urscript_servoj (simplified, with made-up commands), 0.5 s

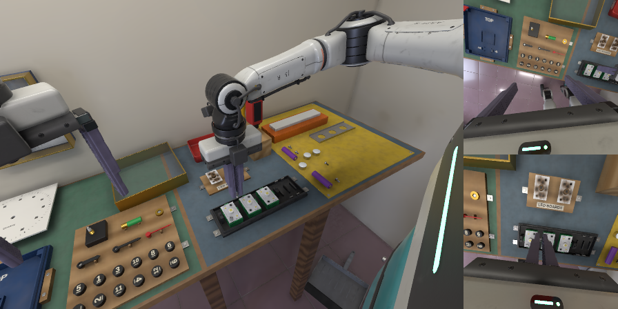R joints 84 35 -96 102 -97 82 -90, 442 -131 65, 0 1 -100, -38 -93 -1, 8. L joints 108 34 -96 93 -75 93 -122, 478 156 243, 0 0 -100, 0 -100 0, 128. Torso joints 392. Base. Camera 179 126 474, 56 -55 -62, -74 -66 -9
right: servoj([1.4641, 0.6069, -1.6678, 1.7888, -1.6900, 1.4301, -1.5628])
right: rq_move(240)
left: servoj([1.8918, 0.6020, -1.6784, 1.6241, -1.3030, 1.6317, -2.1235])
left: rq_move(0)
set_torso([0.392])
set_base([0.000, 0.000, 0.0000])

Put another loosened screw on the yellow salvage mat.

right: servoj([1.4320, 0.9541, -1.6555, 1.9061, -1.5613, 1.4425, -1.8121])
right: rq_move(255)
left: servoj([1.8911, 0.6018, -1.6792, 1.6253, -1.3043, 1.6307, -2.1225])
